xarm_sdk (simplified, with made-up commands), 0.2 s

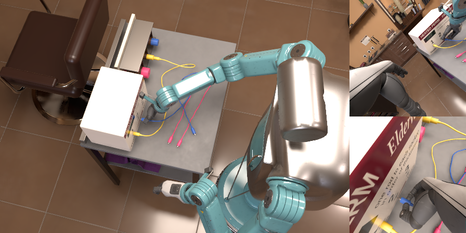R 584 -52 51, 40 65 -64, 2 -70 -71, 2, tips 18 34 106, 18 57 108, 7 46 61. L 377 242 229, -2 0 -100, -100 0 2, 96, tips 15 12 123, 21 -106 124, 4 -106 125. Base. Camera 256 496 1655, 12 -35 -93, -97 -24 -4
right.set_servo_cartesian([584.3, -51.8, 51.3, -132.0, -17.2, -16.7])
right.set_gripper_position(15)
right.move_thumb(18.3, 34.4, 105.9)
right.move_index(18.4, 56.7, 107.9)
right.move_middle(6.7, 45.6, 61.3)
left.set_servo_cartesian([377.0, 241.8, 228.9, 178.7, 0.2, -90.0])
left.set_gripper_position(850)
left.move_thumb(15.1, 12.0, 123.1)
left.move_index(21.2, -105.7, 124.2)
left.move_middle(4.1, -106.2, 125.3)
base.move(0.0, 0.0, 0.0)

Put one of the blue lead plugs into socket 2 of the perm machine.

right.set_servo_cartesian([590.4, -52.4, 52.1, -132.0, -17.3, -16.7])
right.set_gripper_position(0)
right.move_thumb(19.6, 46.3, 99.8)
right.move_index(21.5, 43.9, 99.9)
right.move_middle(6.8, 45.6, 61.5)
left.set_servo_cartesian([376.9, 241.7, 229.0, 178.7, 0.2, -90.0])
base.move(0.2, 0.0, 0.0)
